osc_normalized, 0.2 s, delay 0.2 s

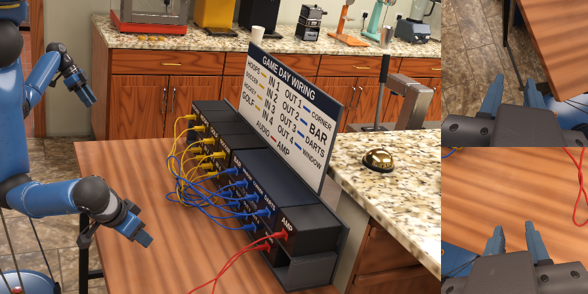R 379 -436 927, 57 27 -77, 46 -89 3, 34. L 381 442 913, 54 -29 -79, -47 -88 0, 34. Base. Camera 124 -1350 1662, 38 81 -44, 92 -36 14

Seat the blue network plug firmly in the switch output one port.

[0.000, 0.000, 0.000, 0.000, 0.000, 0.000, 0.28, 0.000, 0.000, 0.000, 0.000, 0.000, 0.000, 0.28, 0.000, 0.000, 0.000]
